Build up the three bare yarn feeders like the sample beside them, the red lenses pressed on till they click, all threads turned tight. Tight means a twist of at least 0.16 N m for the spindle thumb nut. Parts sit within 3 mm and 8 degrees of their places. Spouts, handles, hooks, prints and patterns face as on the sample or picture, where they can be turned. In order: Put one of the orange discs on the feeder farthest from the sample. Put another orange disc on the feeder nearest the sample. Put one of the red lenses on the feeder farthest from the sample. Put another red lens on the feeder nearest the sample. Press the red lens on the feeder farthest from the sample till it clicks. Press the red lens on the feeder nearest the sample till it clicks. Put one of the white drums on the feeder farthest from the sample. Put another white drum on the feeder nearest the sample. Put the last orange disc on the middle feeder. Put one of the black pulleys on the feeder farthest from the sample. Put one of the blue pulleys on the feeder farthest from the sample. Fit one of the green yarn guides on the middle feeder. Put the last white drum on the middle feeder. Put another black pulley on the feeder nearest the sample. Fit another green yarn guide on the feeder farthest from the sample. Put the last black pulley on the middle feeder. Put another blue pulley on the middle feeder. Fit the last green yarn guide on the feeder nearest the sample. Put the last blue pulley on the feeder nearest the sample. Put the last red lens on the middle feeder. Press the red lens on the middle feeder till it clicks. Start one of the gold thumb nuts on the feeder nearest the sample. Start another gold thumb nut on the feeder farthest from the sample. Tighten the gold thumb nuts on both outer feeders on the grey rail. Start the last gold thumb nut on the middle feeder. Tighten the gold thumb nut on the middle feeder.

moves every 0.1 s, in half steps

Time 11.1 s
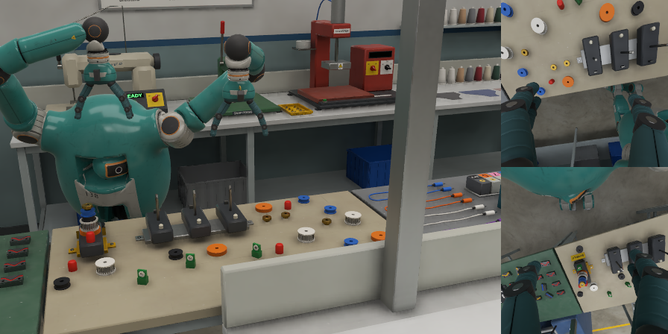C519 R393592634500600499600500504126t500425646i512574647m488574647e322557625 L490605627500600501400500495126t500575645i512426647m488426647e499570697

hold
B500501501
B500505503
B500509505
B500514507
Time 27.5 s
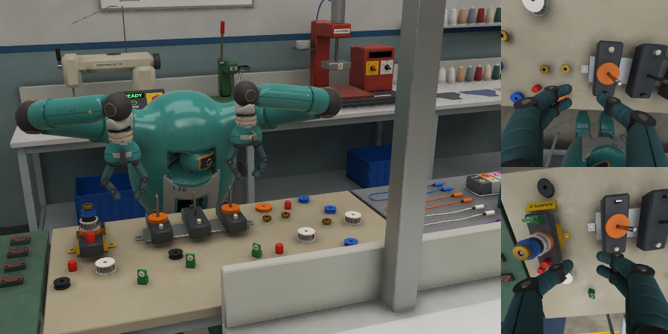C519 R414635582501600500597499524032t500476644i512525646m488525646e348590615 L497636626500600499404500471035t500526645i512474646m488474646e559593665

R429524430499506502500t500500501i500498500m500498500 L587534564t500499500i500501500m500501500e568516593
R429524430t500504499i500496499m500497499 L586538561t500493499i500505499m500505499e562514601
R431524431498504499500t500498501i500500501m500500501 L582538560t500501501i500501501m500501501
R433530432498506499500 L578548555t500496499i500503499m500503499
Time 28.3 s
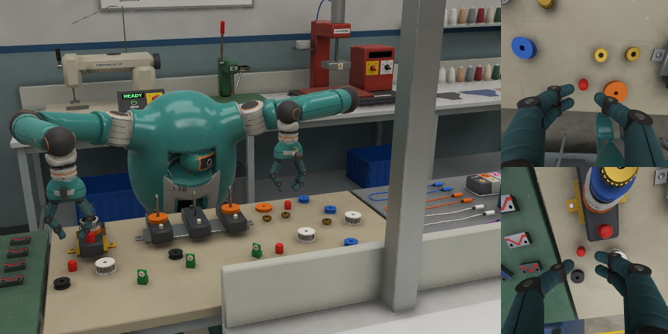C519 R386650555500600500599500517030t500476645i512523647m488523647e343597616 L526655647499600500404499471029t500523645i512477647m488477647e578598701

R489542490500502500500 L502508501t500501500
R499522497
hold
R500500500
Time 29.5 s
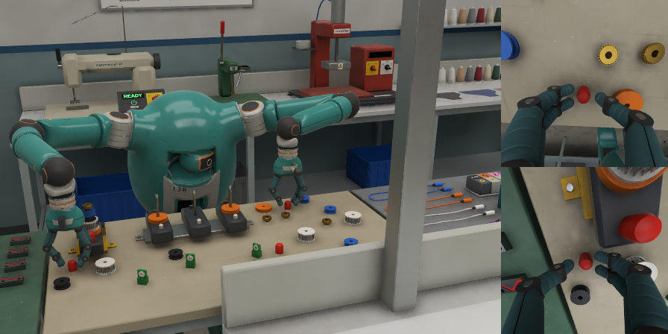C519 R385667553500600500599500516030t500476645i512523647m488523647e343603615 L525667647500600500404500471030t500524645i512477647m488477647e578602700

R500508500t500512500i500488500m500488500 L499508502t500488500i500512500m500512500
Rt500504499i500496499m500496499 L500504500t500496499i500504499m500504499
Rt500502500i500497500m500497500 Lt500498500i500503500m500503500
R500500500t500501499i500498499m500498499 Lt500498499i500502499m500502499
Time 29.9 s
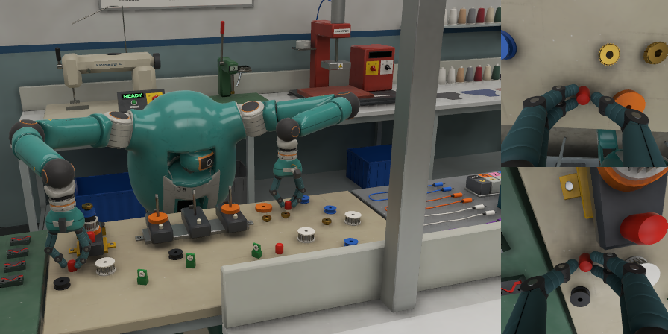C519 R385667553500600500599500516018t500482645i512516647m488517647e343603615 L525668647500600500404500471018t500518645i512483647m488483647e578603700

Rt500509498i500493498m500493498 Lt500491498i500508498m500508498
Rt500514495i500489496m500489496 Lt500485495i500512496m500512496
Rt500517493i500487495m500487495 Lt500484493i500513495m500513495
R500496500t500515494 L498496499
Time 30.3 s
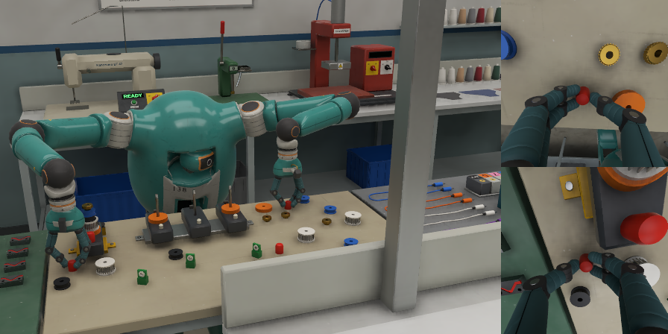C519 R385667553500600500599500516011t500485645i512513646m488515646e343603615 L525668647500600500404500471012t500515645i512486646m488486646e578603700

R500476500 L494476495i500512495
R502450501i500489496 L484454483t500486494m500513495
R510426507e505470504 L464446460e485488444
R522418515500498500500 L445450438e472492411
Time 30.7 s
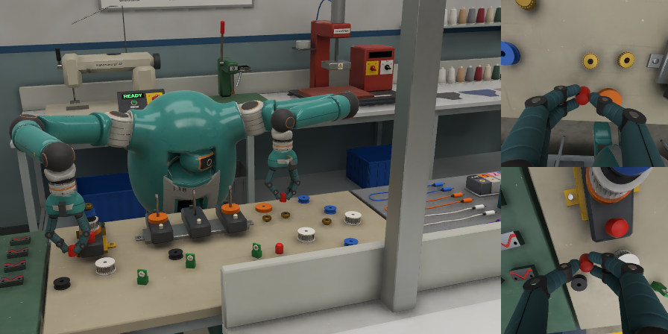C519 R387655554500600499599500516011t500485645i512513646m488514646e343599616 L520658641500600500404500471012t500514644i512486646m488486646e577601693

R541434526500496500500 L434458426e458496393
R560454538500494500500 L430464420e451500394
R575474547500494500500 L430470420e443498402
R584488556500494500500 L429470421e435492409
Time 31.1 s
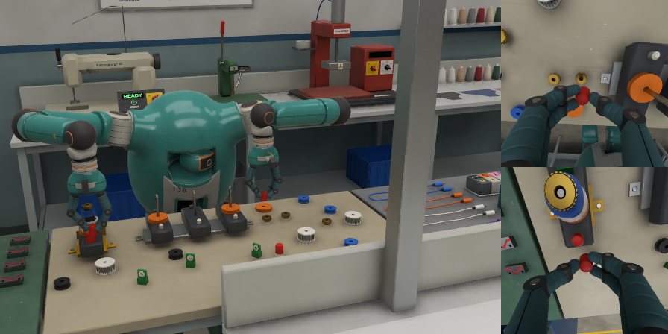C519 R398646562500600499598500520011t500485645i512513646m488514646e346595615 L507651626500600500404500471012t500514644i512486646m488486646e566600671

R589496559500494500500 L430468420
R589504559502494501500 L432472421499500502500
R591506559502494501500 L435484427
R589504559501494498500e543494481 L444498437
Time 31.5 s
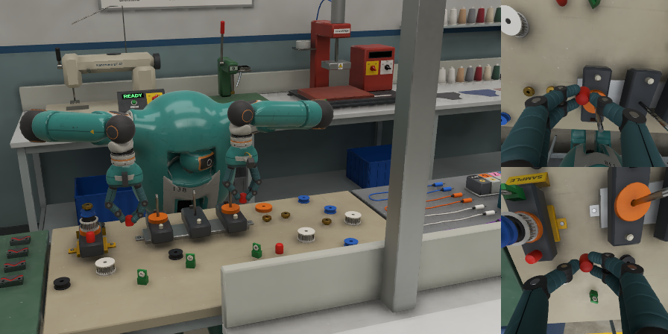C519 R421647576499600499597501525011t500486645i512513646m488514646e353594611 L490646607500600501404500471012t500514644i512486646m488486646e550599654

R584504556501494498500e546490482 L464518460
R578506551500494500500 L483530481
R558512537 L496524494
R536516522501498498500
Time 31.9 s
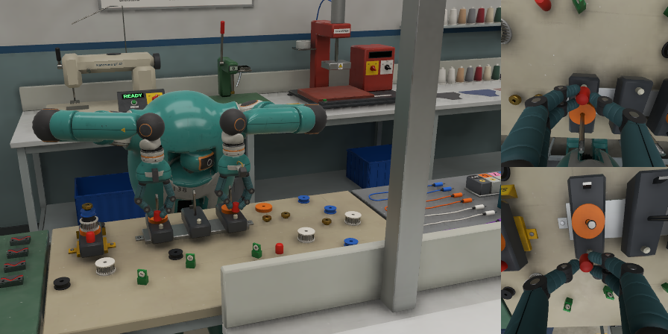C519 R436649586499600499596501528011t500486645i512513646m488514646e363593607 L486650603500600500404500471012t500514644i512486646m488486646e544601649

R514514509
hold
hold
hold
R497502501 L498504499502500492500
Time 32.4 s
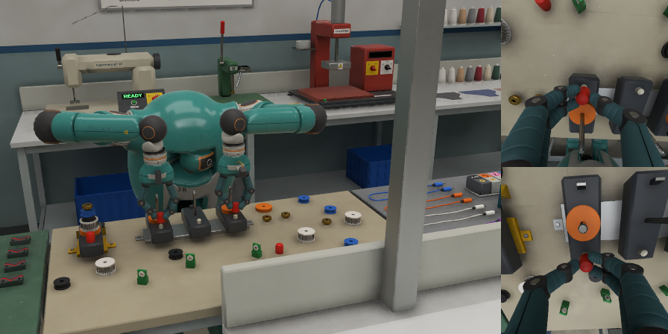C519 R437650587500600499596500528011t500486645i512513646m488514646e364594607 L486650603500600500404500471012t500514644i512486646m488486646e544601649

R497504501 L496506498504500487500
R497506501 L496506498503500490500
R500506500 L498506499
R500508500 L500510500
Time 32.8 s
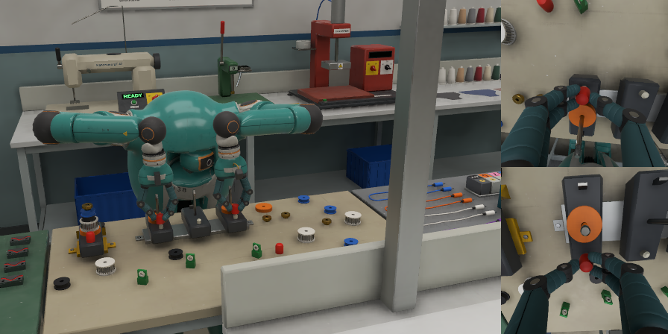C519 R436651587500600499596500528011t500486645i512513646m488514646e364594607 L485651603506600501404507471012t500514644i512486646m488486646e541601647

R500510500 L500512500
R500512500 L500512500
R500512500 L501512498
R500512500 L501510498
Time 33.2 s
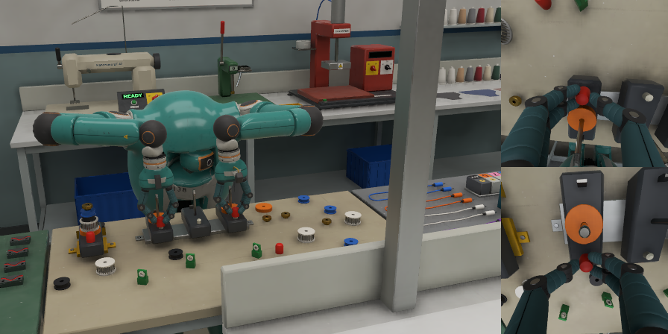C519 R436653587500600499596500529011t500486645i512513646m488515646e364595606 L486654603506600501404507471012t500514644i512486646m488486646e541602647

R500510500t500511496i500492498m500490497 L500508500t500490496i500510496m500510496
R500506500t500504499i500497499m500497499 L500506500t500496499i500503499m500503499
R500504500t500499500i500501500m500501500 L500504500t500501500i500499500m500499500
Rt500498500i500502500m500502500 L500504500t500502500i500498500m500498500
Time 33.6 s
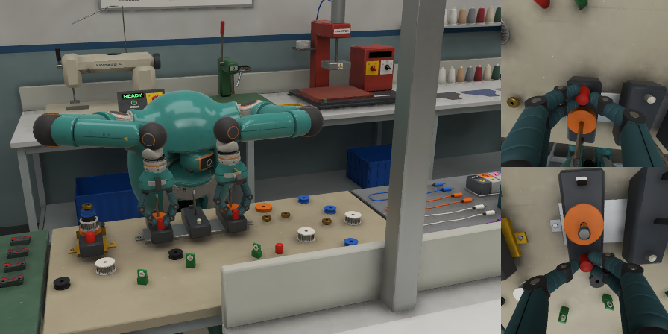C519 R436655587500600499596500529013t500485645i512514646m488515646e364596606 L486655603506600501404506471014t500516645i512485646m488485646e541603647

Rt500497500i500503500m500503500 Lt500503500i500497500m500497500
Rt500496500i500504500m500504500 Lt500504500i500496500m500496500
R500496500t500494500i500507500m500506500 L500496500t500506500i500494500m500494500
R500478500m500504500 L500478500t500504500
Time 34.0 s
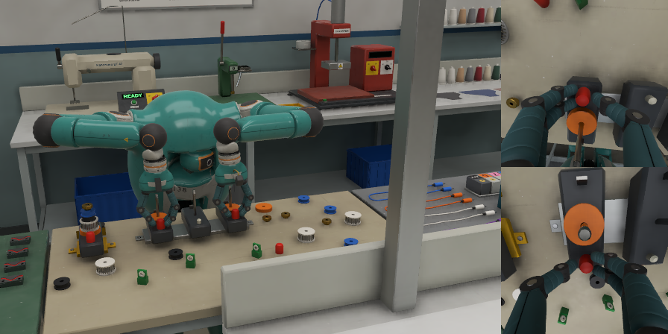C519 R436655587500600500596500529022t500480645i512518646m488520646e364596606 L486655603506600501404506471022t500520645i512481646m488481647e541603647

R500464500i500504500 L500462500i500497500m500497500
R502470501 L504466502t500501500
R508482502 L509480504499500502500
R524492505e521488497 L523494507499500506500
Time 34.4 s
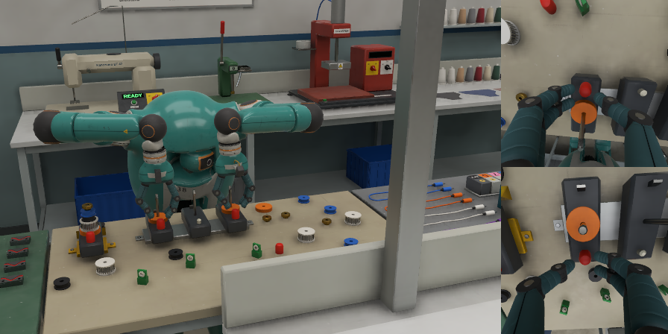C519 R437649587500600499596500528028t500477645i512522646m488522646e364594606 L486649603506600501404506471027t500523645i512478646m488478647e542600648

R536500508 L535502510497500510500
R528506507 L531506510498500508500
R513510504 L515510505
R502514501 L502514501499500502500
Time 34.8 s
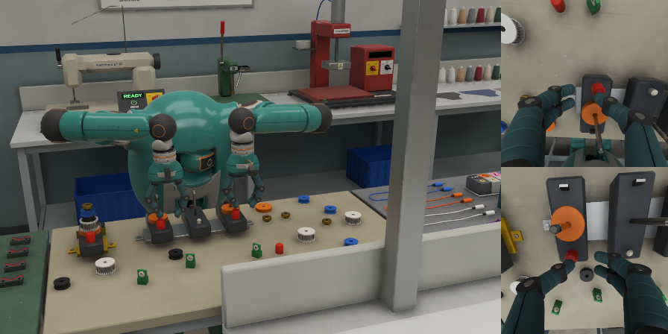C519 R442649588500600499596500528028t500477645i512522646m488522646e369593605 L492650605500600500404500471028t500523645i512478646m488478647e548601652

R500516500 L498516499
R500520500 L501518498t500501501
R500526500 L503524499t500502502
R499528497t500498502 L503528499t500503502
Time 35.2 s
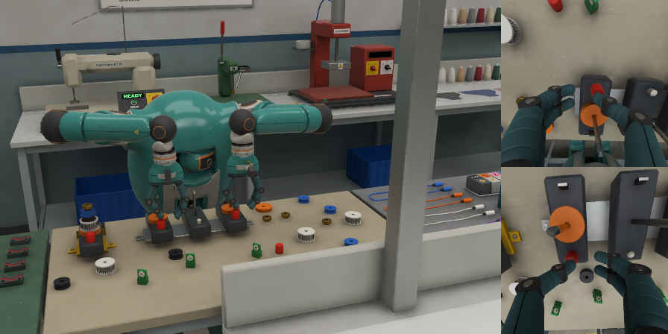C519 R442651588500600498596501528027t500478644i512522646m488522646e369594605 L491651605499600498404498471025t500520644i512478646m488478647e549602653

R501530498 L503530499504500497500t500504502
R501530498t500497503 L505530498t500506503
R501528498 L505528498
R501512498t500496503 L504512500t500507504
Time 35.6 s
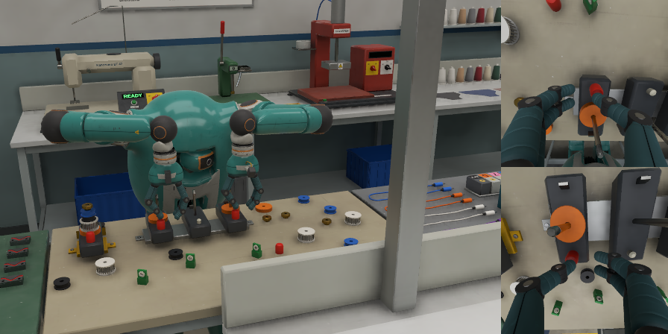C519 R442651588499600498596501528026t500479644i512522646m488522646e370594605 L491651605498600498404497471024t500520643i512478646m488478647e550603653

R499496497t500490503i500505500m500506500 L507496499t500513504i500495500m500495500e496484500
R493482492t500479502i500514500m500514500 L513488495t500523502i500487500m500487500e497484501
R480472482t500481501 L523484493t500524500i500486500m500487500e505488507
R459482460t500491499 L549492490t500509499i500490500m500490500
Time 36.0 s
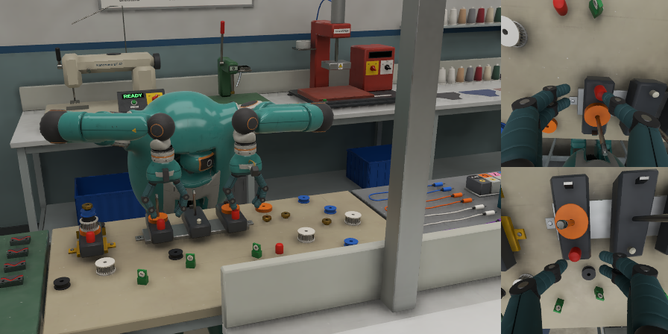C519 R440648586500600500596501529053t500462647i512532647m488532647e368593606 L494649604500600500404500471054t500539647i512469647m488469647e550601653

R443496439t500500499 L573500482t500499499
R429516426t500503499 L589516476t500494499
R426518422e467510509 L592514475
R425518422e474506508 L593514478
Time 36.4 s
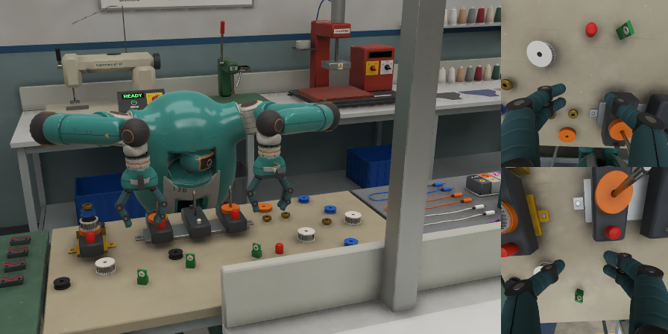C519 R426649571500600500596500528057t500462646i512536646m488536646e360595608 L512651599500600500404500471057t500538645i512464646m488464647e556602659

R426518422 L590512479
R428520423 L586514477
R434520430 L578514480
R453522451 L553518486
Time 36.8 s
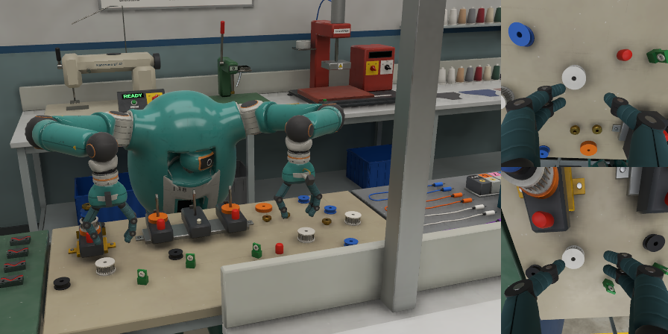C519 R410653555500600500596500528057t500462646i512536646m488536646e357598608 L531653594500600500404500471056t500538645i512464646m488464647e560604662

R474524472 L530520492
R488514488 L512514497
R497506496
hold
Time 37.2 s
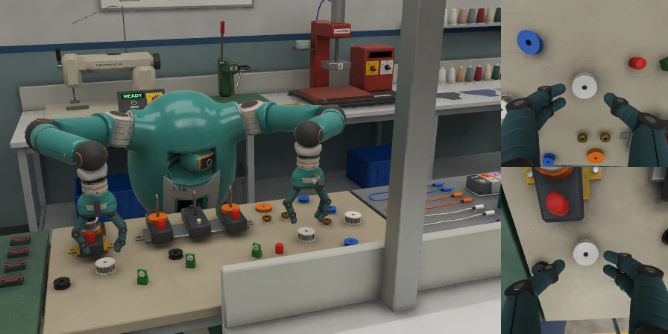C519 R406656551500600500596500529057t500462646i512536646m488536646e357600608 L535656593500600500404500471056t500538645i512464646m488464647e561605663

hold
R500500500
hold
R500510500 L498512499
R502528501 L498530499
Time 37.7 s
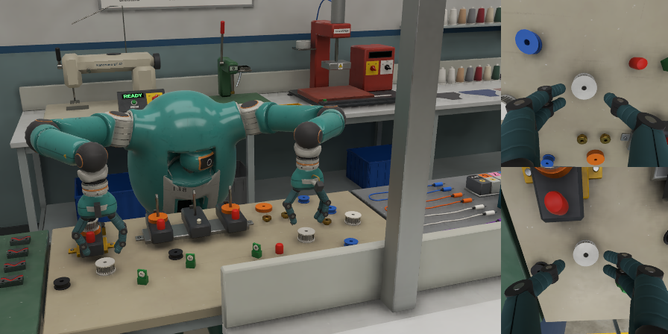C519 R406658551500600500596500528057t500462646i512536646m488536646e357601608 L535658593500600500404500471056t500538645i512464646m488464647e561606663

R502542501 L498542499
R502544501 L498544499
R500536500e498508499 L500536500
R500522500 L500522500
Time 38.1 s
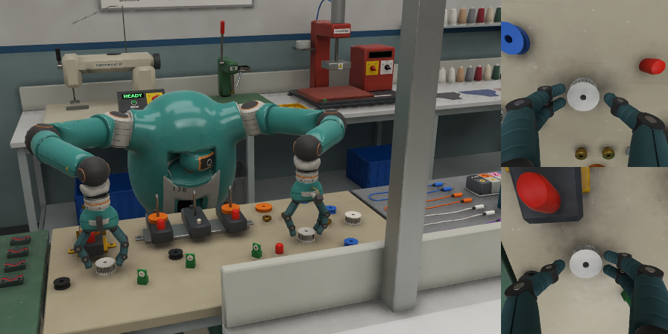C519 R407666551500600500596500529057t500462646i512536646m488536646e357604607 L535666593500600500404500471056t500538645i512464646m488464647e561610663

R500510500t500509500i500492500m500492500 L500512500t500492500i500508500m500508500
R500506500t500512500i500488500m500488500 L500506500t500488500i500512500m500512500
Rt500505500i500496500m500497500 L500504500t500492500i500507500m500507500
Rt500505498i500496499m500496499 Lt500495499i500504499m500504499
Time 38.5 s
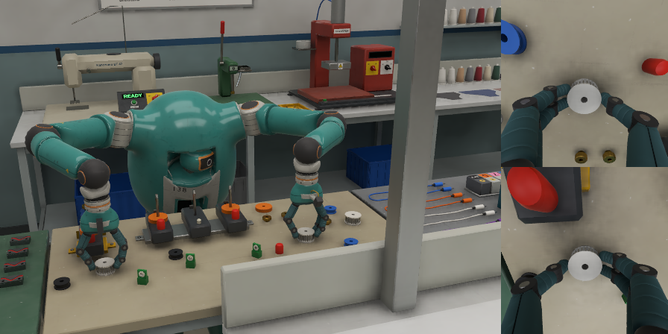C519 R407667551500600500596500529043t500469646i512530647m488529647e357604607 L534667593500600500404500471042t500530646i512472647m488471647e561611663

Rt500511497i500493498m500493498 Lt500491497i500506498m500507498
Rt500517495i500487497m500487497 Lt500485495i500511497m500512497
Lt500485495
Rt500516496i500486497m500487497 Lt500484496i500512497m500513497
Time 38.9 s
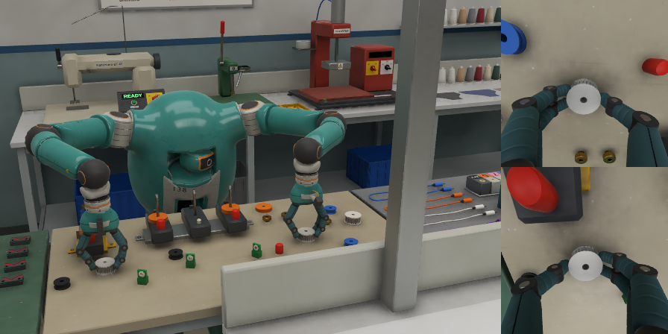C519 R407667551500600500596500529040t500472645i512529646m488528646e357604607 L534668593500600500404500471040t500528645i512472646m488472646e561611663

R503490504 L496488500i500513497
R506470510 L489470504
R514454527 L470452512m500514497
R525444550 L446444525
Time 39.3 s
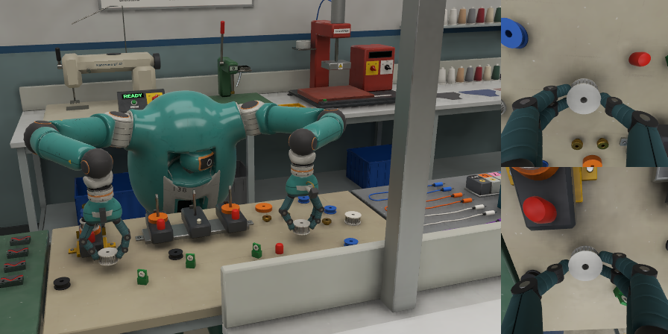C519 R409660555500600500596500529039t500472645i512528646m488528646e356602608 L530660595500600500404500471039t500529645i512473646m488472646e561608663

R532444567 L427442532
R537446571 L422446533
R539448572e495468511 L420448533e484468488
R538448574 L420450533e480466486
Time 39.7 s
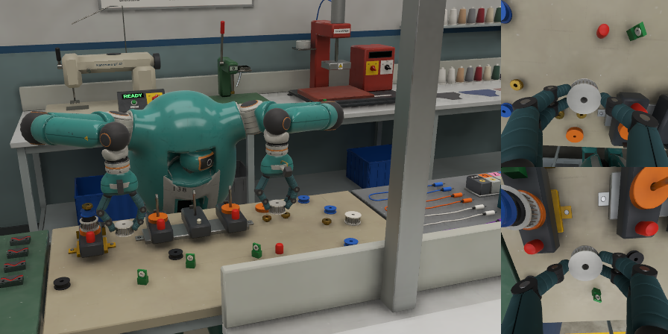C519 R417648571500600499596500528039t500472645i512528646m488528646e353596610 L513648602500600499404500471039t500529645i512473646m488472646e559602661

R540448575 L419448534
R538448574 L420448533
R538450574 L422450533
R540448573 L420448533
